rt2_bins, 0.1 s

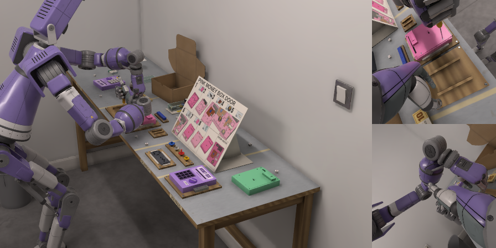R 376 -22 166, -82 57 3, 57 82 8, 0, tips 66 95 80, 23 44 59, 5 42 51, -12 42 48. L 531 81 68, -5 57 -82, -8 81 57, 18, tips 15 -24 124, 15 -70 125, 7 -43 74, -10 -40 66. Base. Camera -325 -2287 1122, 40 81 -44, 90 -44 0

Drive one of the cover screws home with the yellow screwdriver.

0 128 128 128 128 128 129 255 128 128 128 128 128 128 128 128 128 128 128 128 128 128 128 128 128 128 207 128 128 128 128 128 128 128 128 128 128 128 128 128 128 128
